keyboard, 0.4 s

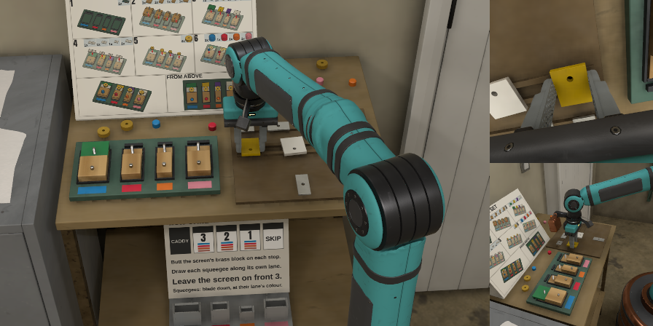R 5 1180 1299, 0 100 0, -100 0 -6, 39. Camera 1211, 0 69 73, 100 1 0

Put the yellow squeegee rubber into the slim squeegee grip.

> a70 r37 s3 x10
